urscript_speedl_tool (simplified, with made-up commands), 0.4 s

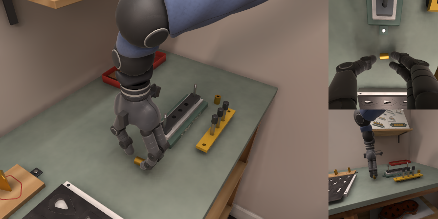R -43 503 456, 1 100 -1, 82 -2 -57, 36, tips 0 -30 177, 15 29 178, -15 28 178. Base. Camera 1403, 2 62 78, 100 -4 0

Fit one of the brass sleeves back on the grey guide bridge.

speedl(in_tool([0.000, 0.002, -0.058, 0.00, 0.00, 0.00]), a=5)
rq_move(195)
set_thumb([0.000, 0.000, 0.000])
set_index([0.000, 0.000, 0.000])
set_middle([0.000, 0.000, 0.000])
set_base([0.000, 0.000, 0.000])
